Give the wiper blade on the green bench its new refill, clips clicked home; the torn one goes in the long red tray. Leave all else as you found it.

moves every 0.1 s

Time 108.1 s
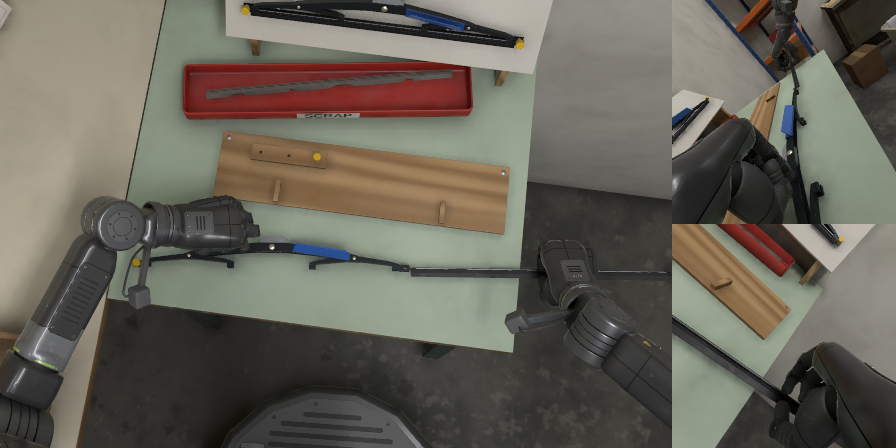C577 R580819306498600505498495600002t518534607i518557608m507544564r490542558l478541552e627739224 L465814317530595504405530490000t521456580i517452624m506457574r490459566l477462560e395775247

R491500501
R492500501
R494500501
hold
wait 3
R498499501
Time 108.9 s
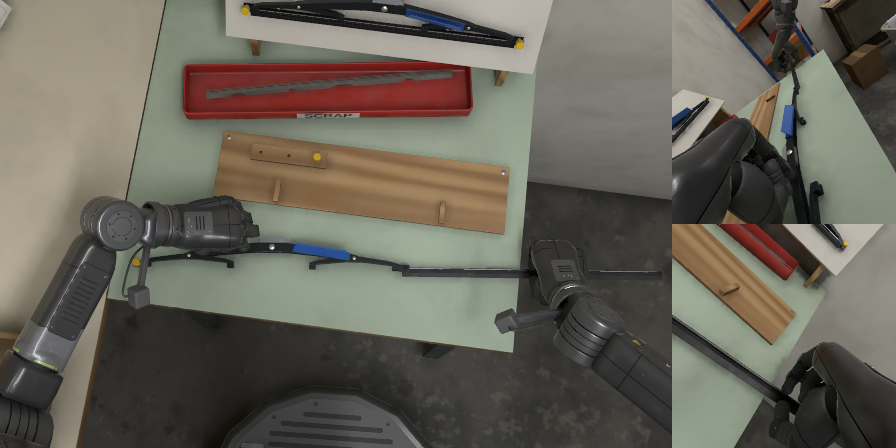C577 R577820306498600505498495600002t518534607i518557608m507544564r490542558l478541552e626741226 L465814317530595504405530490000t521456580i517452625m506457574r490459566l477462560e395775247

R497499502
R495500502
R494500501
R493500501
R494500501
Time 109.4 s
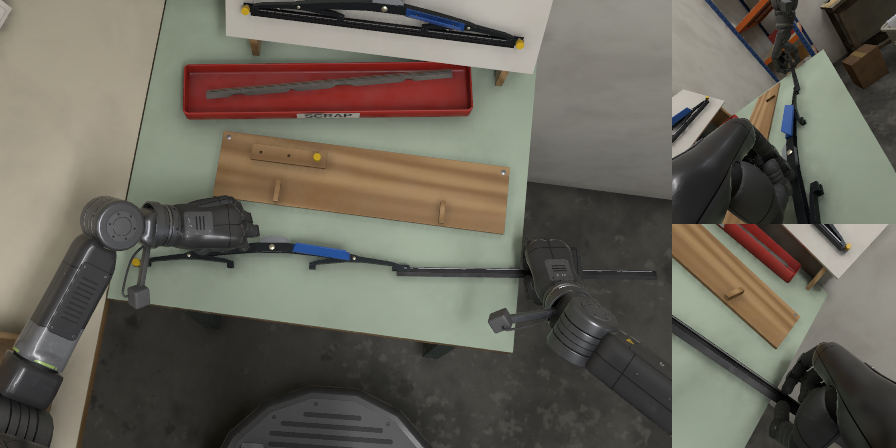C577 R574820307498600505498495600002t518534607i518557608m507544564r490542558l478541552e626742227 L465814317530595504405530490000t521456580i517452625m506457574r490459566l477462560e395775247

hold
hold
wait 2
Rt499504497i500497499m500500501l500500501
hold
Li499496501
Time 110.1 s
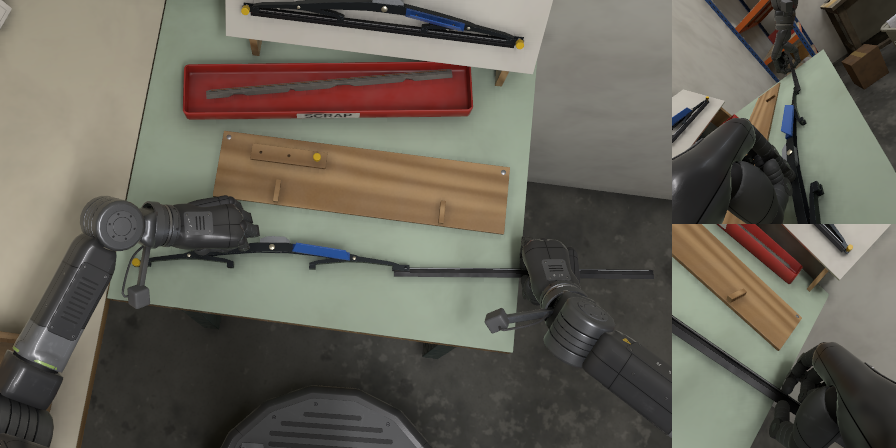C577 R574820307498600505498495600002t517534606i518558608m507544565r490542558l478541552e625742227 L465814317530595504405530490000t521456580i517452625m506457574r490459566l477462560e395775247

hold
hold
R495500501499501499500i501496498m500500499r500501499l501500499 Li499497501
R490500500
R485499500
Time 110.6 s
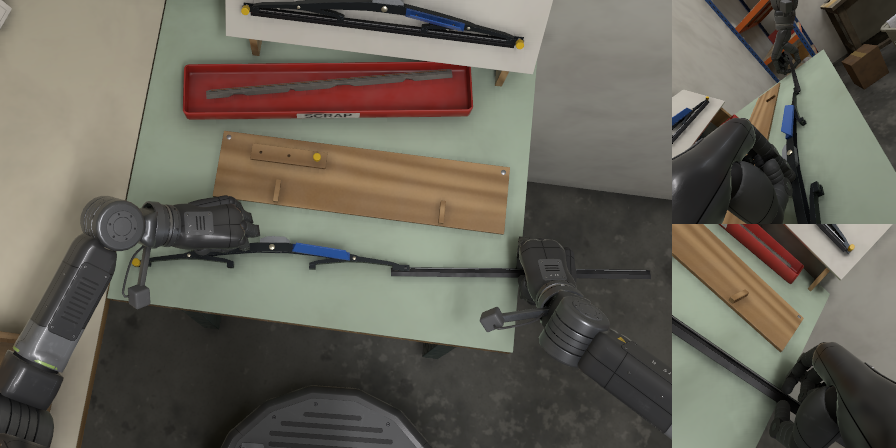C577 R572820307498600504499496600002t517534606i518558608m507544564r490543557l479541552e625744228 L465814317530595504405530490000t521456580i517452624m506457574r490459566l477462560e395775247

R483499500
R478500501 Li499496501
R473500501
R470500501
R469500501 Li499497501
